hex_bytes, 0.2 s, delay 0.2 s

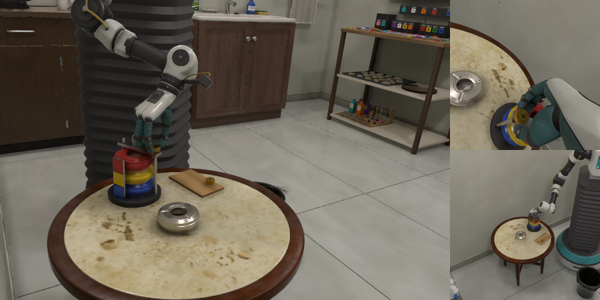R -153 374 915, -1 100 1, -64 0 -77, 26, tips 14 26 124, 25 66 125, 6 68 125, -9 42 57, -22 40 53. Base. Camera 1030, 2 38 93, 100 -6 0

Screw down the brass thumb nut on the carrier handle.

7F87FF7FC7FD7EB378B7B8008008008008008008008008008047F58327F97FC80F800800800
